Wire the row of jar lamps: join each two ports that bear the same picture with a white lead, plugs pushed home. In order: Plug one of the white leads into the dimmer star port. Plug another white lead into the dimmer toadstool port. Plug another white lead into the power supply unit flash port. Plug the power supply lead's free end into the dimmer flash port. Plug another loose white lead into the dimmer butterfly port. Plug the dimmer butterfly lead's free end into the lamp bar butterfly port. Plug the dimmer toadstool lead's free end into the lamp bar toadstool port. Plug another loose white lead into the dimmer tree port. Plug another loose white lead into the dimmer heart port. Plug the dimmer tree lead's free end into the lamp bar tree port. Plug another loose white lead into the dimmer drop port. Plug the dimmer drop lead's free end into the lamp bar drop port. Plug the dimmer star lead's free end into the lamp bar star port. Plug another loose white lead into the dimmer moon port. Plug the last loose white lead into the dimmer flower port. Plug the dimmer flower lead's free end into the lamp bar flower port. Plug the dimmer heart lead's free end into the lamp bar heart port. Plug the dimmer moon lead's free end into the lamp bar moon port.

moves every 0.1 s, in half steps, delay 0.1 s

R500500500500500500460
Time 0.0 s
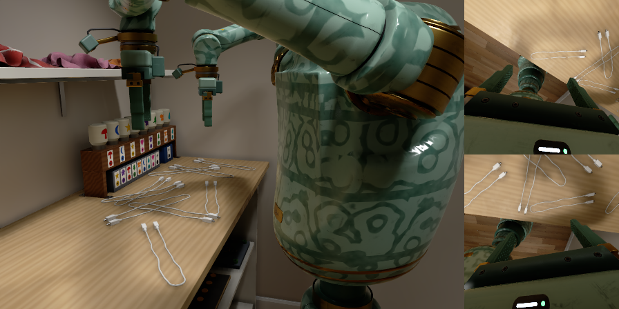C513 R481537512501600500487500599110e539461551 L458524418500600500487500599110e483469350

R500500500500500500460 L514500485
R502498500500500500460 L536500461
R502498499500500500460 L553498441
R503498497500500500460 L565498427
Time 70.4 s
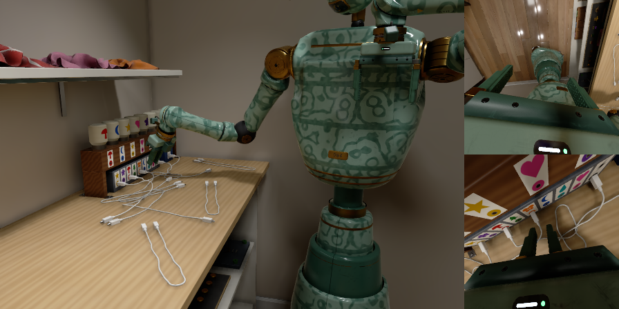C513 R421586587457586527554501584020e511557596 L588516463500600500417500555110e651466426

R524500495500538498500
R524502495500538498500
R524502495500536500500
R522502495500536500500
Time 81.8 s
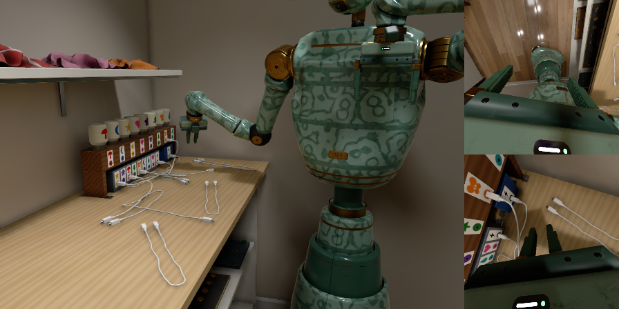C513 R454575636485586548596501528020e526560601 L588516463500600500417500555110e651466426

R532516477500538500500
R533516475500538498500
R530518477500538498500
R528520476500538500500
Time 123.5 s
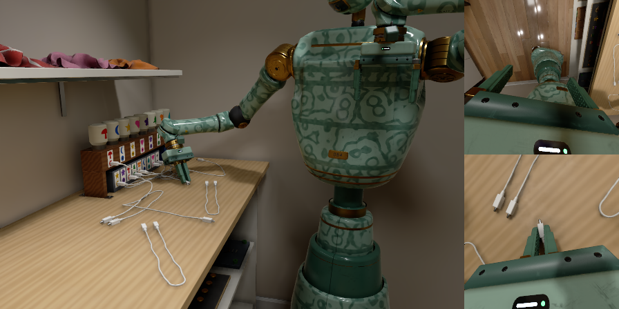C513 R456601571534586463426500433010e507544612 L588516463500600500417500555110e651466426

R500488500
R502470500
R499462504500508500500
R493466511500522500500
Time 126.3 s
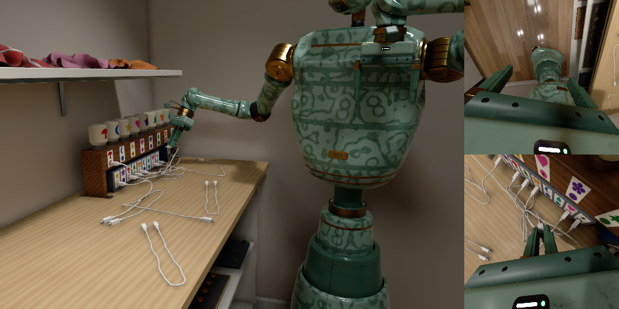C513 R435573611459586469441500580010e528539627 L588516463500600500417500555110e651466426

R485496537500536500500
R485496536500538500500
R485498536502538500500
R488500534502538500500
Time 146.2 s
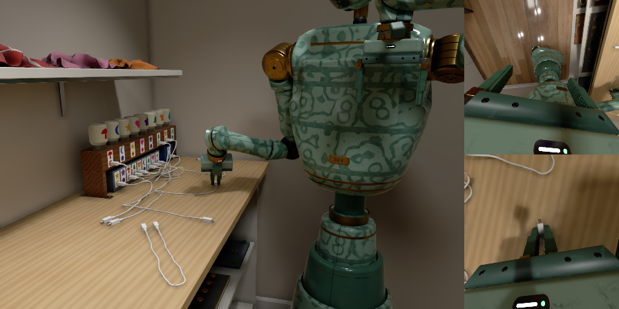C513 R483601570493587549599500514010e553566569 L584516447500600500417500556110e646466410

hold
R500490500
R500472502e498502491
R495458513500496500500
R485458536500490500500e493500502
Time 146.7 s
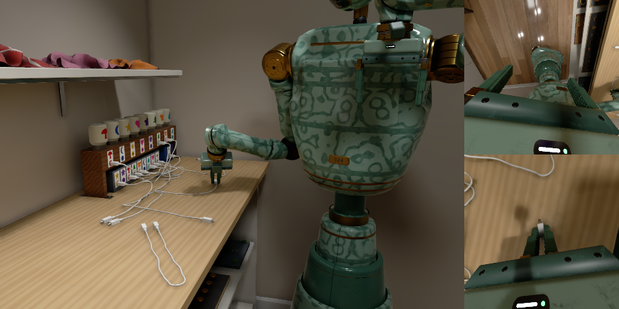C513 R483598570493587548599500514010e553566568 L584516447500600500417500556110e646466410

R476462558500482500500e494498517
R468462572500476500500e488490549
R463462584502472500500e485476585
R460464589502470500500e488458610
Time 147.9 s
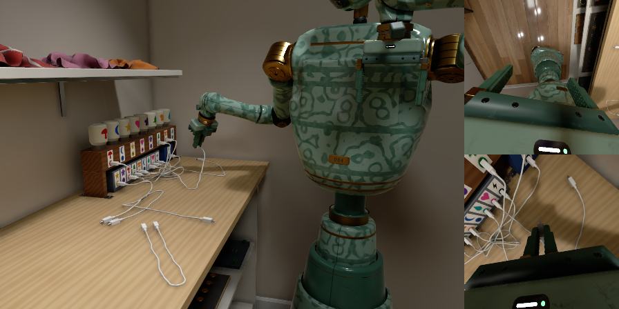C513 R460575621466587536573500568010e549541611 L584516447500600500417500556110e647466410

R456476596500468502500e476484515
R456480596500466502500e465494508
R454488594501468502500e458486512
R455496592502468500500e451476515
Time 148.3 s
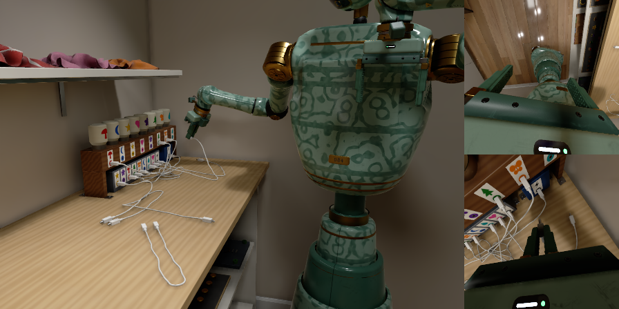C513 R448569644457587525551501586010e541533617 L584516447500600500417500556110e647466410

R458508587502470500500
R460522579501472502500
R465530568501476502500
R469534558502480500500
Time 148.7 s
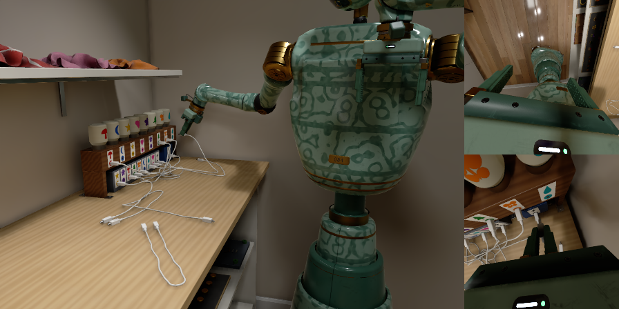C513 R439570660451586516533501594010e531529619 L584516447500600500417500556110e647466410

R480526540502486499500
R494516517
hold
hold
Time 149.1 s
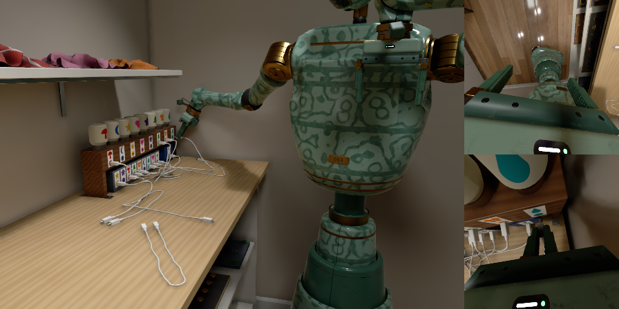C513 R434575669450586511522500597010e519526618 L584516447500600500417500556110e647466410

hold
hold
hold
R502502500
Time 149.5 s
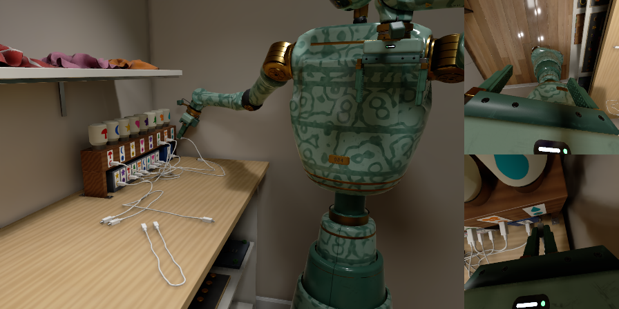C513 R434575669450586512523500597010e520527618 L584516447500600500417500556110e646466410

hold
hold
hold
R493498502
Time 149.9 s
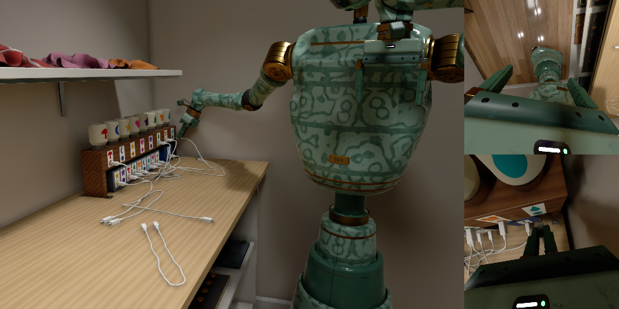C513 R435576669450586512523500597010e520527618 L584516447500600500417500556110e646466410

R487498503500500502500
R485498504
R485498504
R485498504
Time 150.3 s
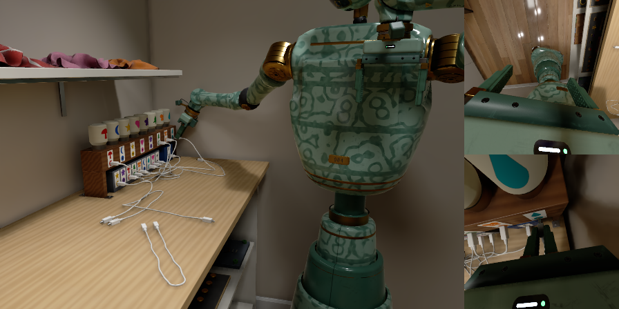C513 R432575669449586511523501597010e517526618 L584516447500600500417500556110e646466410

R483500504
R474500506
R469500507
R468500507502502507500
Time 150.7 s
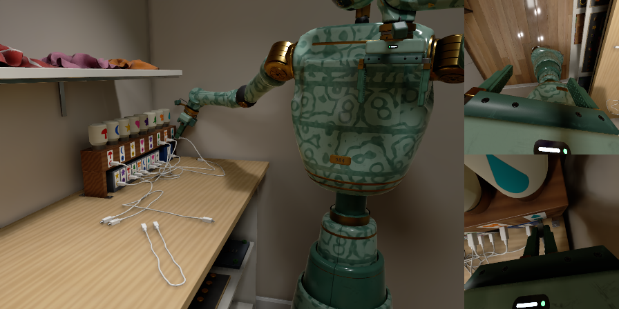C513 R432575670452587510522501598010e512523617 L585516446499600500417499556110e647466410

R469502507
R478502505
R487500503502502507500
R487500501
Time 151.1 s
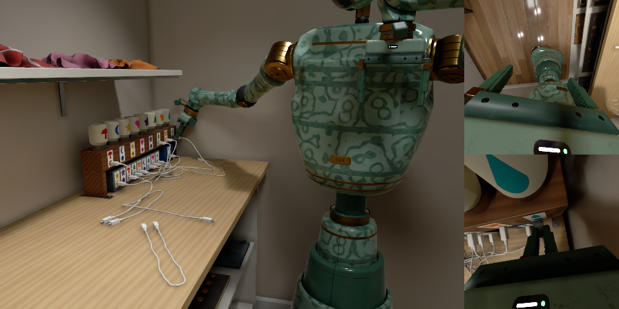C513 R432575670451587511523501597010e513523618 L585516447500600500417500556110e647466410

hold
hold
hold
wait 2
R493504502
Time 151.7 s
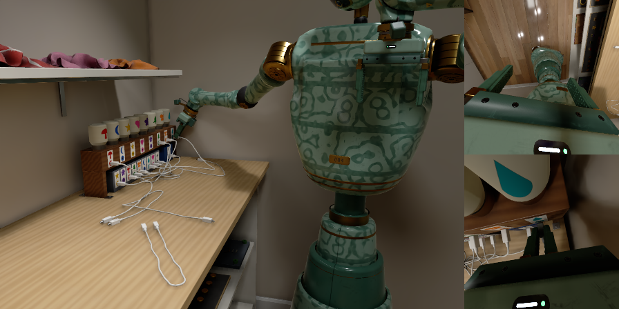C513 R431575670450586511523500597010e514524618 L584516447500600500417500556110e646466410

R491504504
R489504503
R480504505
R476506506501502502500
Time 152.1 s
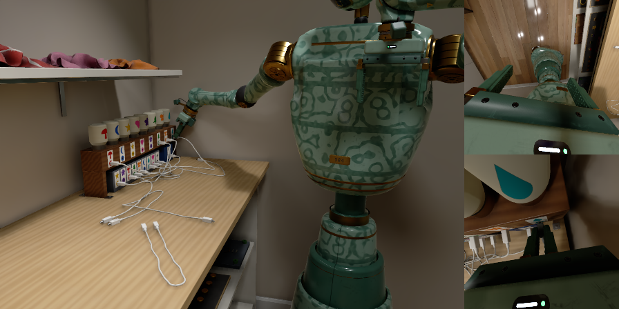C513 R430575670450586511523501597010e513524617 L584516447500600500417500556110e646466410

R480506505
R482506506
R493506504
R504504501501500502500
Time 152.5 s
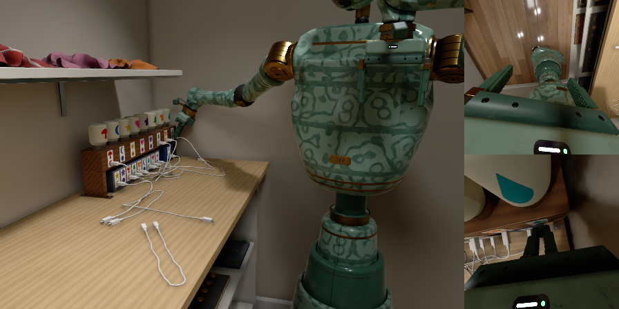C513 R430575670450586511523501597010e512523617 L584516447500600500417500556110e647466410

R504504501
R504504501
hold
hold
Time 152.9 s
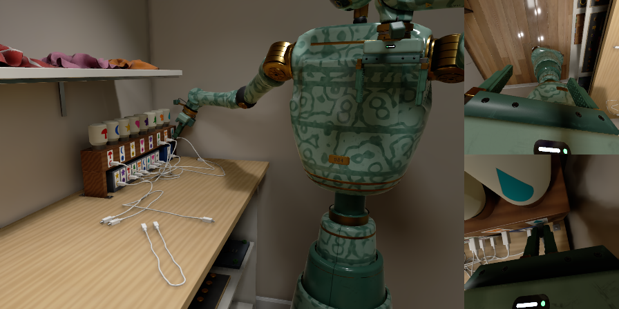C513 R430575670449585512523500597010e514524618 L584516447500600500417500556110e646466410

R504504501499500498510
hold
hold
hold
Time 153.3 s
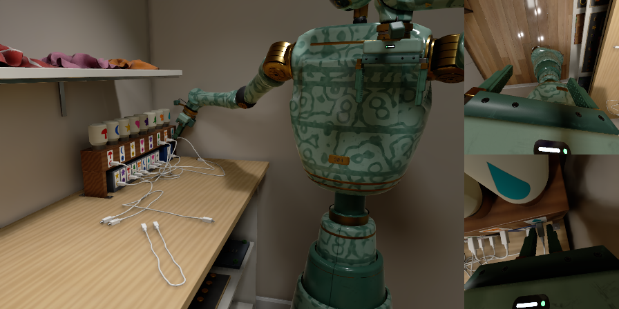C513 R430575670450586511523501597020e514524618 L584516447500600500417500556110e646466410

R502496499
R511476497
R522460493500498502500
R524464471500486502500
R521480447500472500500
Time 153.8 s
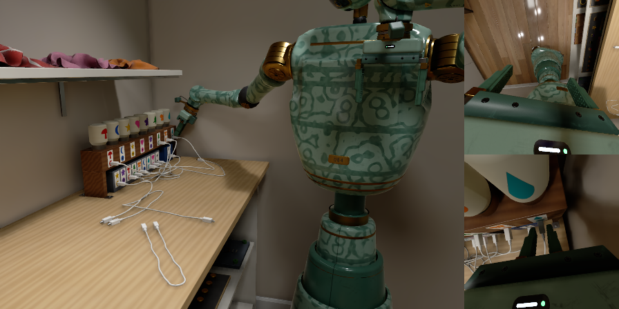C513 R432571669449586511523501597020e518524619 L584516447500600500417500556110e646466410

R520494437500464500500
R520502435500460500500
R521502431498460500500
R522500425498460500500
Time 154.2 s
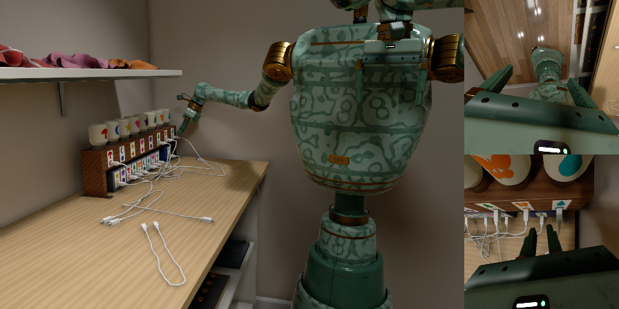C513 R437569657448585500499500600020e527528619 L584516447500600500417500556110e646466410

R524502419498460500500e531522491
R524504417498462500500
R525506415498462500500
R527508414498460500500
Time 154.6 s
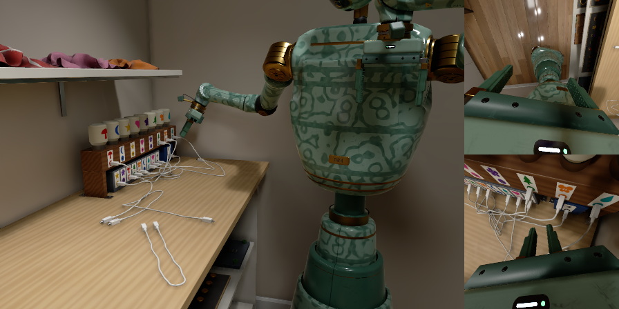C513 R443569638451586483468500595020e536533618 L584516447500600500417500556110e646466410

R528508410498462500500
R527506408498462500500
R527506406498460500500
R528508404498460500500e515514489
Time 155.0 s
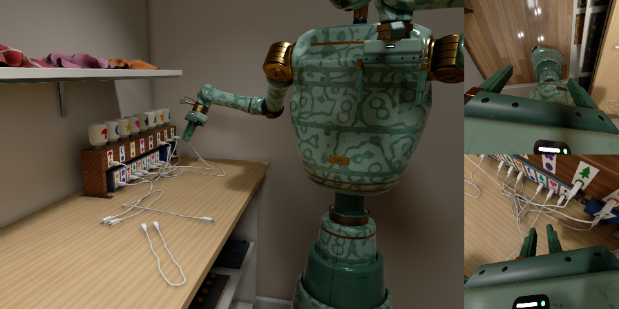C513 R448570621457586472446500584020e541534617 L584516447500600500417500556110e646466410

R528508402500462500500e513516489
R528508402498462500500e511512490
R528508402498460500500e504510493
R528510402498462500500e500510492
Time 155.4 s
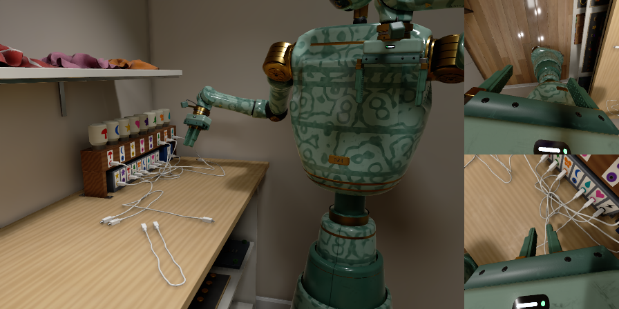C513 R454572601466586461424500565020e544537614 L584516447500600500417500556110e646466410

R528510400498462500500e496510493
R528510400500462500500e489510493
R527512399500462500500e483512492
R526512401498462500500e478512490
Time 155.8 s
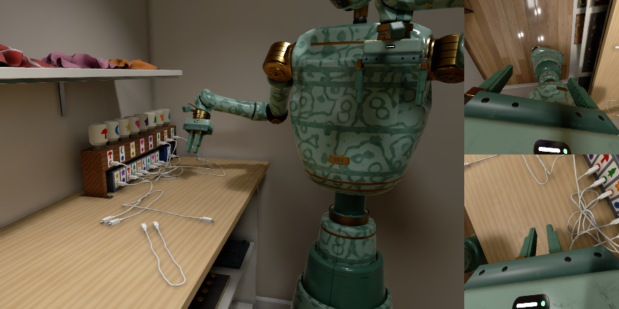C513 R461574579479586453409500542020e544539613 L584516447500600500417500556110e646466410

R526512401498462500500e471512491
R526512403500462500500e465514490
R527512406500462500500e460514486
R525512405500462500500e455514483
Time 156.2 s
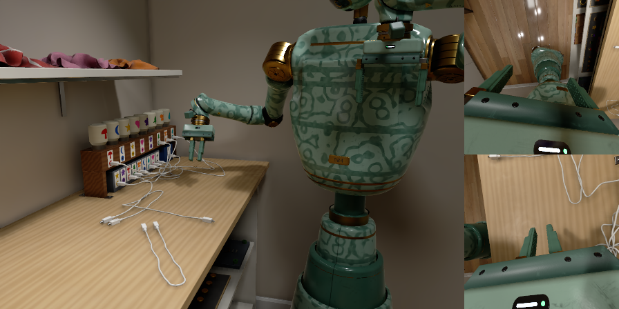C513 R467577558492586449401500515020e538542611 L584516447500600500417500556110e646466410

R525514407498462500500e449514481
R524514409498462500500e446514477
R524514411500464500500e441514471
R521514413500464500500e438514466
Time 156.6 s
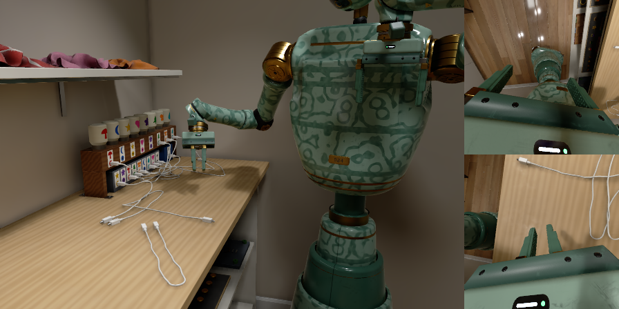C513 R473581536509586449401500483020e524546605 L584516447500600500417500556110e646466410

R520516416500462500500e437514462
R519516420500462500500e437514456
R519516420500464500500
R517514422500464500500
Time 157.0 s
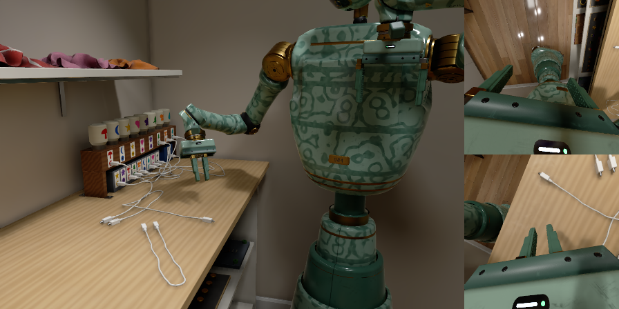C513 R477584520521586454409501460020e514548598 L584516447500600500417500556110e646466410

R516514426498464500500
R515516430498464500500e454512435
R514516433500462502500e460514428
R514514435500462502500
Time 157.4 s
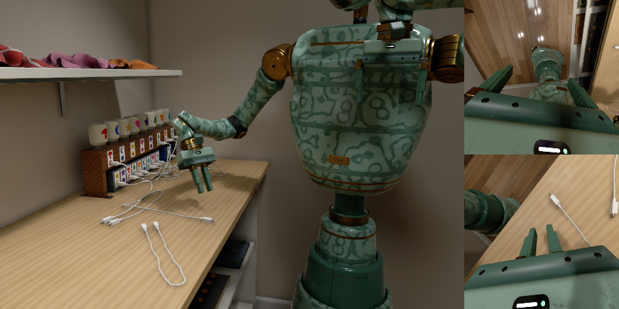C513 R481588504533586461423501436020e501551585 L584516447500600500417500556110e646466410

R513514439500464500500
R510514443500464500500
R508514449498464501500
R508512457498466501500
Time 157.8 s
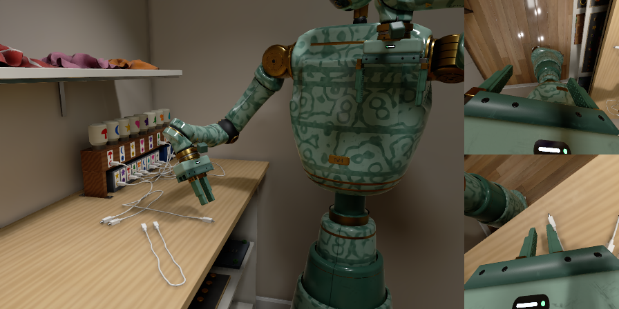C513 R483591490542586472444501417020e493552569 L584516447500600500417500556110e646466410

R506508475500478500500
hold
hold
hold
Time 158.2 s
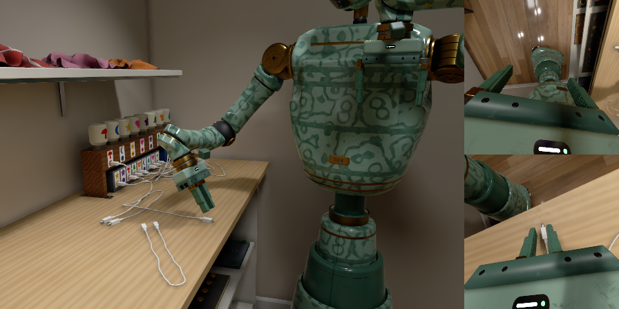C513 R484593484546586479459500409020e491552560 L584516447500600500417500556110e646466410

R500498500
hold
hold
R500498500
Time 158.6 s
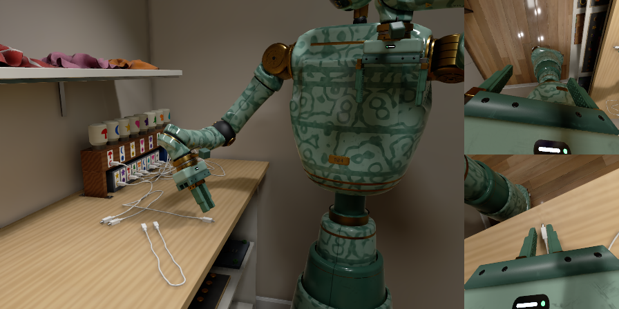C513 R484593484546586479458500409020e491552561 L584516447500600500417500556110e646466410

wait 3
R493504502500504500500
R488510505500508500500e512508501
R493518504
R500522502
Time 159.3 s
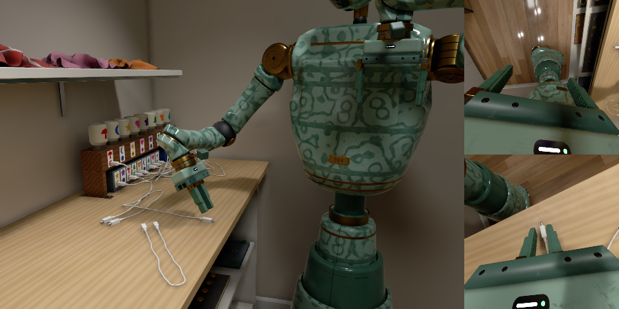C513 R483594485545586478456500410020e492553561 L584516447500600500417500556110e646466410

R500524500
R500522500
R500516500
R500512500
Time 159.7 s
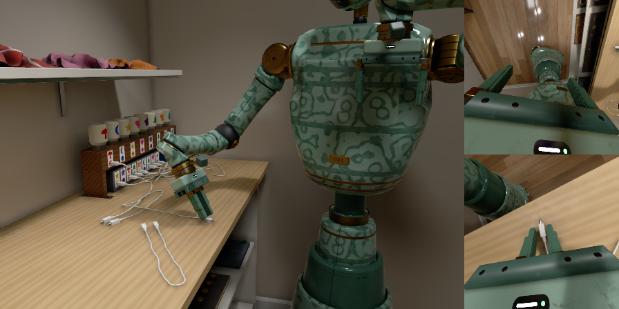C513 R483599485545586477455500411020e494555560 L584516447500600500417500556110e646466410

hold
hold
hold
R500500502500500502479
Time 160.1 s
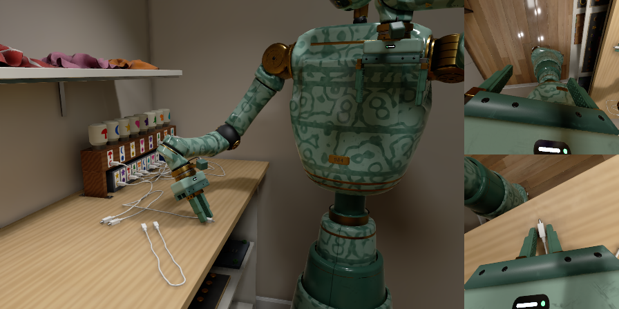C513 R482601485545586477455500411020e495555559 L584516447500600500417500556110e646466410

hold
R500500500500500500500
hold
R500490500
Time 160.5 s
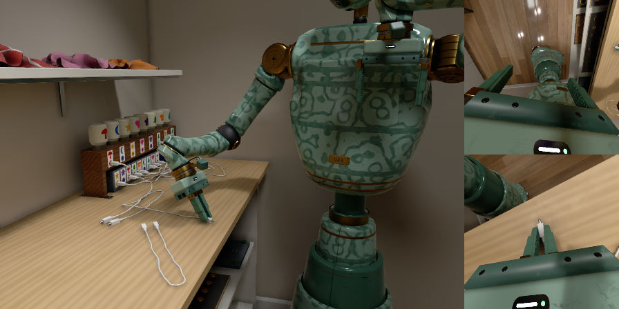C513 R482601485545586477455500411010e495555559 L584516447500600500417500556110e646466410

R502470500
R499462504500510500500
R491470512500524498500
R487480521499534498500e513502540
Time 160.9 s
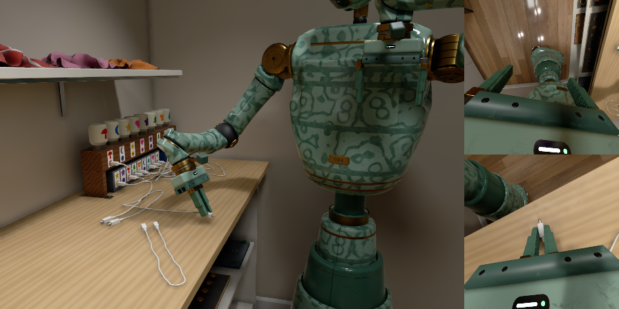C513 R482595485543587475450500413010e493553563 L584516447500600500417500556110e646466410

R484484525498538500500
R483484529500538500500
R480484530500538500500
R478484532500538500500
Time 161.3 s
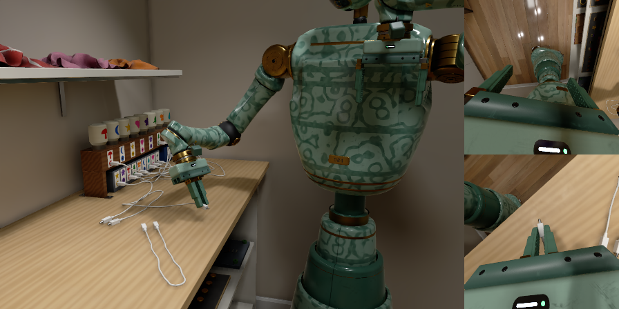C513 R478592491535586463428500430010e497553574 L584516447500600500417500556110e646466410

R477484534500540498500e523498541
R475482537500540498500e527500540
R474484539500538500500
R472484538500538500500
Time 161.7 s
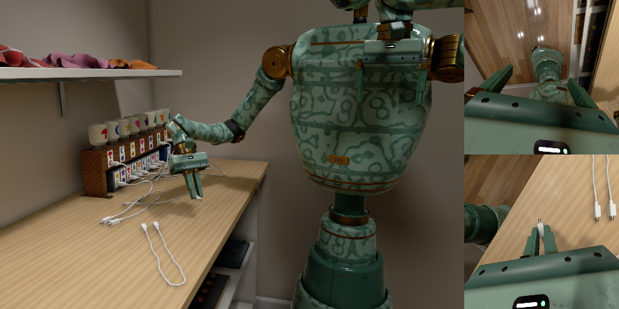C513 R473588499523586455411500455010e502553583 L584516447500600500417500556110e646466410

R472484540500538500500
R469484542500538500500
R469484544500538500500e529500526
R468484546500538500500
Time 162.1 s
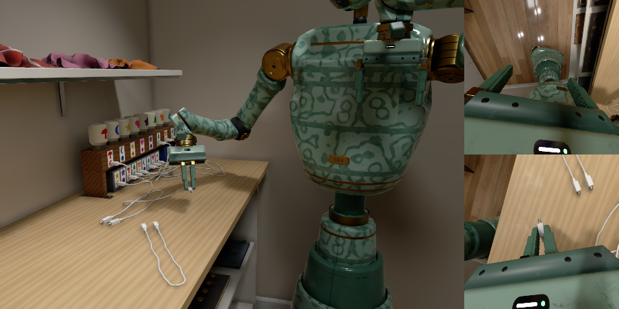C513 R467585506511586450402500478010e506551589 L584516447500600500417500556110e646466410

R466486547500538500500
R464486547500538500500
R463486549500538500500
R463486551500538500500e524500512
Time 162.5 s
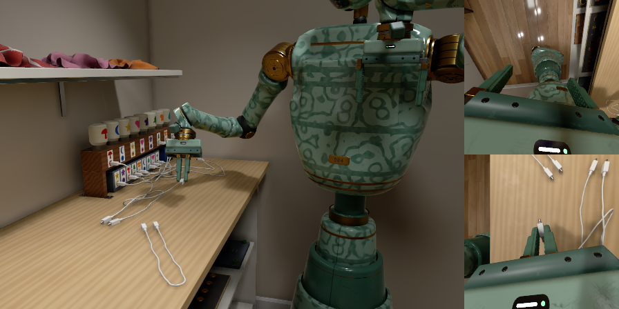C513 R460582516497586449400501507010e512551594 L584516447500600500417500556110e646466410

R463488551502538500500e523504508
R463488551502538500500
R461488550500538500500
R461490552500538500500
